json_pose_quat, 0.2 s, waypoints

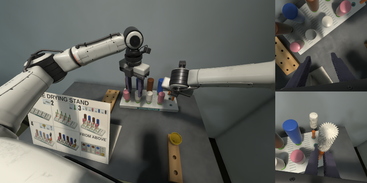R 605 -38 159, 62 -9 -78, -15 -99 0, 12. L 491 170 199, 0 0 -100, -26 -97 0, 58. Base. Head 20 44. Camera 147 28 560, 67 25 -70, 34 -94 0
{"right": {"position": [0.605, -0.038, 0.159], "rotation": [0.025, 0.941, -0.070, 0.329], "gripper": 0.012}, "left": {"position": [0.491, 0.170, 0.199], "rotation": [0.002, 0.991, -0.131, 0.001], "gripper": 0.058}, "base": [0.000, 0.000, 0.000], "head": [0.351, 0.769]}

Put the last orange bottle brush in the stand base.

{"right": {"position": [0.650, -0.030, 0.137], "rotation": [-0.005, 0.941, 0.003, 0.338], "gripper": 0.000}, "head": [0.349, 0.770]}
